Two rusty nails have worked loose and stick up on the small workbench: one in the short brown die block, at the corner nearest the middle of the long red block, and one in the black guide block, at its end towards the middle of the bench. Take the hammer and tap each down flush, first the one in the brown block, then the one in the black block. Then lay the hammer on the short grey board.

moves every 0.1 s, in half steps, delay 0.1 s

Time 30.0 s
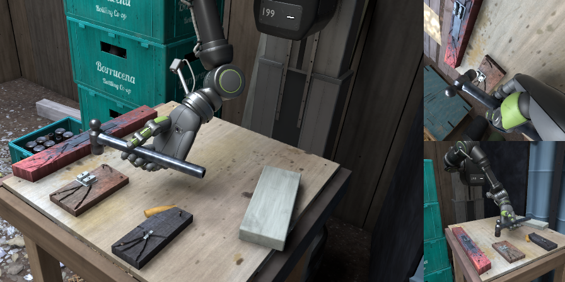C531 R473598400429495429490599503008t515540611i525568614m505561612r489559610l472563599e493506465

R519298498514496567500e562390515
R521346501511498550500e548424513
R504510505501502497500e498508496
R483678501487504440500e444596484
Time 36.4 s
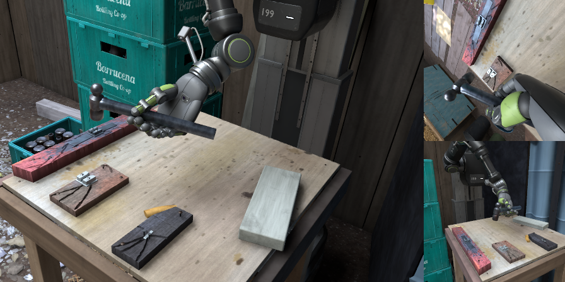C531 R477574404432487428474596507000t518544611i523566613m506555611r489557610l473562599e497492470

R484692499493500433500i500480494
R486674504495500438500r500501500
R502466504502500513500e518480500
R518308500507500565500t504524489i498485495e579394513
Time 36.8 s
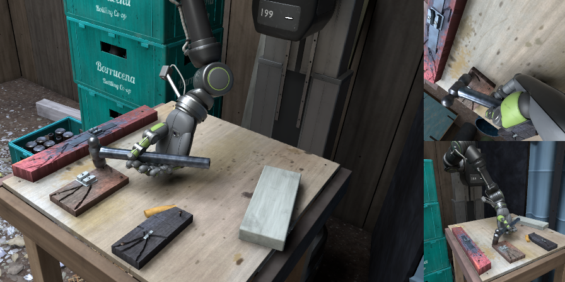C531 R474599404431505428502600504002t516540612i525563613m506554611r489556610l473562599e488505468

R518330500505500557500t502521490i497481494r500499500e567414515
R506470504502502510500e512486503
R489640501497500451500e448574483
R483714501494500426500r500501500e418616486
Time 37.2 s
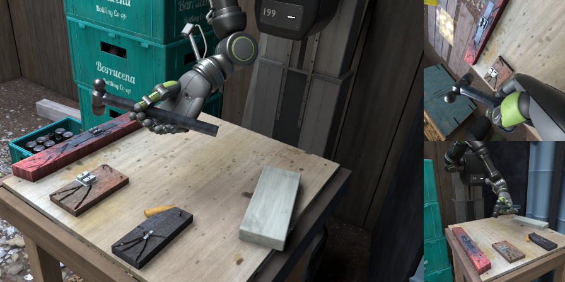C531 R476578404431490428479598507001t517542611i524565613m506554611r489556610l472561599e498492470

R495560504500500480500e480528496
R511342499504498556500e561412513
R521304501507498565500t506524489i500484495r500499500l499498500e575398518
R513402505t504521490
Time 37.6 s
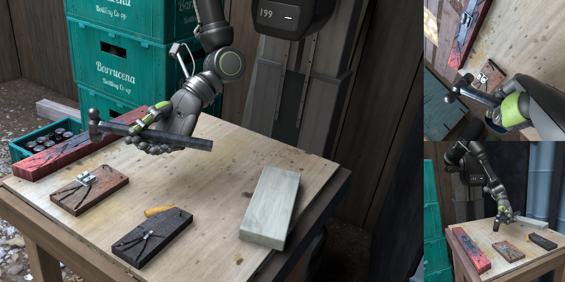C531 R475579403432490427479598506001t516542611i523565613m506554611r489557610l473561599e495497468

R496578500498502472500i499482494
R481712498491500425500t503520490r500501500l500501500
R491658504494500445500
R505480506502500508500e513484500
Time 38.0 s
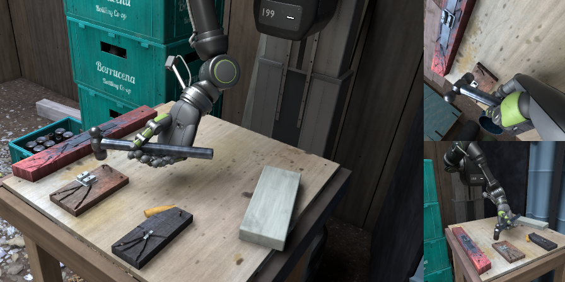C531 R474600404431505428503600504002t516540612i524563612m506554611r489556610l472562599e491502468

R517402508506500531500t506526488i500489496r500499500l500497500e546438503
R512428501501500522500t503520491i499483495
R504480500501500506500
Rt501518492i499481494r500501500
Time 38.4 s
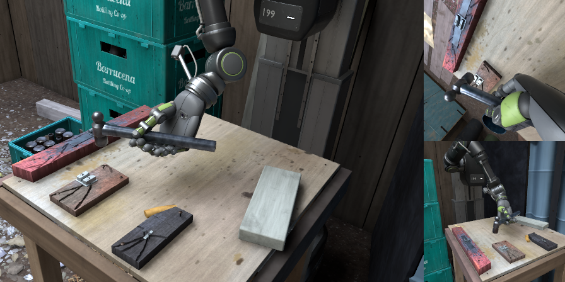C531 R476588405431497428490599506001t518543611i524566613m506554611r489556610l473560599e494498468

R500496500
R503490501499500503500
R505478502497500508500t502520490r500499500l499500500
R505462502492498517500
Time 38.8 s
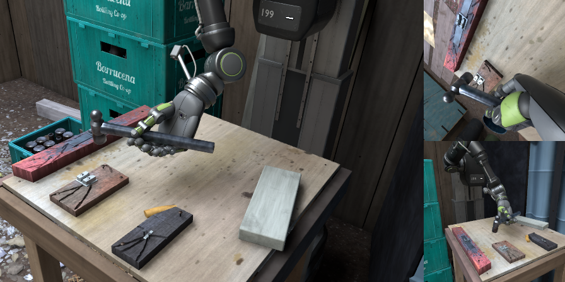C531 R476587404431496428489599505001t517542611i526564613m506554611r489557610l473561599e495498468

R506446504490498525500
R507438506490498529500t502519491r500501500l501499500
R506444504490498527500
R504498503489498505500
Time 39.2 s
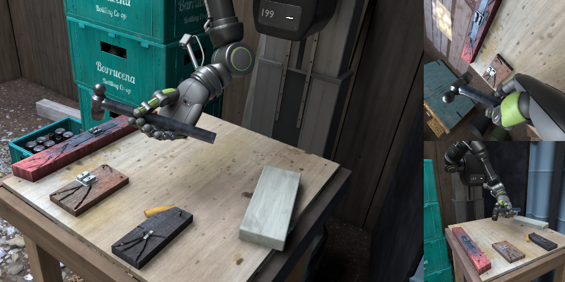C531 R477576405434480428473596498001t518542611i527564613m506554611r489556610l472562599e498494468

R495632503489500454500r500499500e457574480
R490702507493500430500e433612481
R498538505501500488500e491518495
R508332498506500559500r500501500e560406516
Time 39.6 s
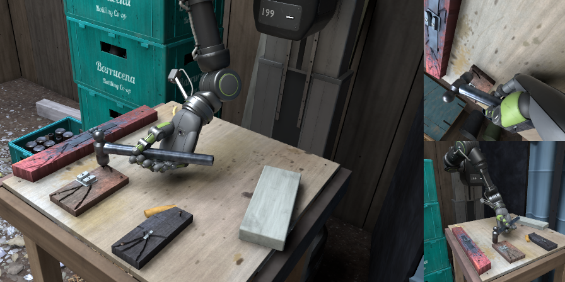C531 R475599405430493429498600492002t517540612i526562612m506554611r489556610l473562599e492506465

R517312499506500564500t502520491e565400520
R512436506504500522500e521470508
R492616502498500459500r500499500e460560486
R480722500494500421500e423620481
